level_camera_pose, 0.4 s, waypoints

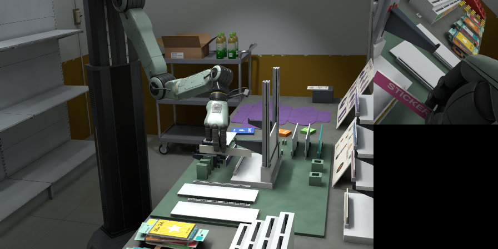R 94 586 1580, -3 100 5, -23 5 -97, 0, tips 19 47 148, 31 65 150, 8 64 149, -14 51 68. Base. Camera 705, -1 30 95, 100 5 0
R523646645497600505477505403000t500500500i500500500m500500500r500500500 B500500500

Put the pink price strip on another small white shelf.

R520652625497600504471503404000t501512496i499495498m499494497
